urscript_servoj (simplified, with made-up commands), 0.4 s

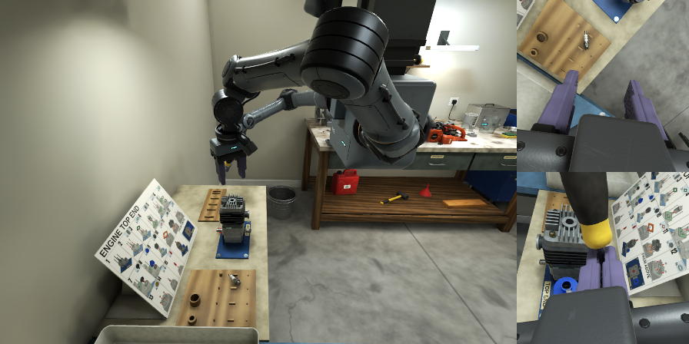R joints 64 63 -83 104 -25 30 32, 500 -137 288, 15 91 -39, 93 0 37, 6. L joints 136 40 -124 117 -63 31 107, 437 180 419, 0 -15 -99, -86 -51 8, 52. Torso joints 722. Base. Camera 354 832 772, 1 -89 -46, -100 -1 0
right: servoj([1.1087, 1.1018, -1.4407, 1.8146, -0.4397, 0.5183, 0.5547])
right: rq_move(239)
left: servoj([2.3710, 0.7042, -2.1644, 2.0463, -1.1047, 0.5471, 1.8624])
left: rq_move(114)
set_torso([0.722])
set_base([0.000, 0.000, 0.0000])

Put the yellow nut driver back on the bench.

right: servoj([1.2761, 1.1228, -1.6368, 1.7314, -0.6725, 0.4476, 0.1009])
right: rq_move(254)
left: servoj([2.2559, 0.9926, -2.1848, 2.1191, -1.1789, 0.3901, 1.3628])
